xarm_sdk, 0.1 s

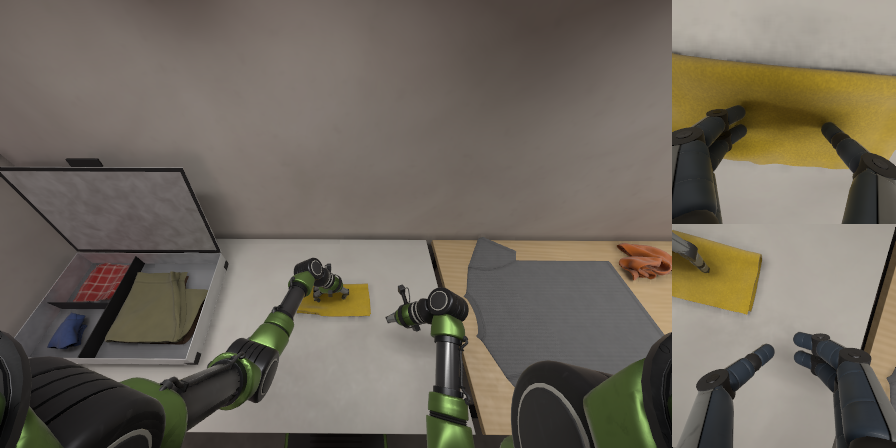R 392 -214 157, 34 0 -94, 32 -94 12, 20, tips 0 -19 145, 12 19 146, -12 18 146. L 499 21 29, 0 0 -100, 1 -100 0, 83, tips 0 51 145, 12 -50 147, -12 -49 147. Base. Head 0 52. Camera 108 -1 1003, 62 0 -79, 0 -100 0
right.set_servo_cartesian([392.4, -214.2, 157.2, 173.0, -18.9, 21.2])
right.set_gripper_position(138)
right.move_thumb(0.0, -19.2, 145.0)
right.move_index(11.5, 18.6, 146.0)
right.move_middle(-11.5, 18.0, 146.3)
left.set_servo_cartesian([499.2, 20.6, 28.9, -179.9, -0.2, 0.4])
left.set_gripper_position(561)
left.move_thumb(0.0, 50.9, 145.4)
left.move_index(11.5, -49.8, 146.5)
left.move_middle(-11.5, -49.2, 146.9)
base.move(0.0, 0.0, 0.0)
head.move(0.1, 51.9)

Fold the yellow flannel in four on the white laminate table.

right.set_servo_cartesian([392.3, -214.0, 157.2, 173.0, -18.9, 21.2])
right.set_gripper_position(137)
right.move_middle(-11.5, 17.8, 146.3)
left.set_servo_cartesian([499.0, 20.7, 27.6, -179.9, -0.3, 0.4])
left.set_gripper_position(565)
left.move_thumb(0.0, 51.2, 145.4)
left.move_index(11.5, -49.9, 146.7)
left.move_middle(-11.5, -49.6, 146.9)
base.move(-0.1, 0.0, 0.0)
